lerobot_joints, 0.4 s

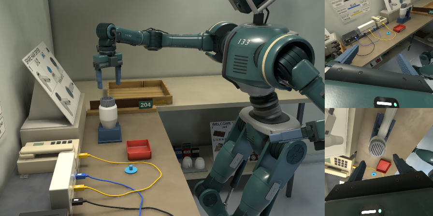R joints 89 31 -74 70 -95 103 104, 568 -198 244, 1 3 -100, -90 -43 -2, 78. L joints -36 35 76 112 120 -91 99, 254 472 252, 72 -60 -36, -70 -60 -39, 110. Torso joints 404. Base. Camera 784 1120 623, -30 -89 -34, -95 32 0
{"right_j1.pos": 89.0, "right_j2.pos": 30.6, "right_j3.pos": -73.8, "right_j4.pos": 70.3, "right_j5.pos": -95.3, "right_j6.pos": 103.1, "right_j7.pos": 103.6, "right_grip.pos": 71, "left_j1.pos": -36.2, "left_j2.pos": 34.5, "left_j3.pos": 75.8, "left_j4.pos": 111.9, "left_j5.pos": 119.7, "left_j6.pos": -91.4, "left_j7.pos": 98.8, "left_grip.pos": 100, "t1.pos": 404.2, "forward.pos": 0.0, "left.pos": 0.0, "turn_left.pos": 0.0}

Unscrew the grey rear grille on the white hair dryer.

{"right_j1.pos": 89.1, "right_j2.pos": 29.6, "right_j3.pos": -74.6, "right_j4.pos": 67.7, "right_j5.pos": -96.7, "right_j6.pos": 103.3, "right_j7.pos": 106.7, "right_grip.pos": 71, "left_j1.pos": -36.2, "left_j2.pos": 34.5, "left_j3.pos": 75.8, "left_j4.pos": 111.9, "left_j5.pos": 119.7, "left_j6.pos": -91.4, "left_j7.pos": 98.8, "left_grip.pos": 100, "t1.pos": 404.1, "forward.pos": -0.1, "left.pos": -0.1, "turn_left.pos": 0.0}
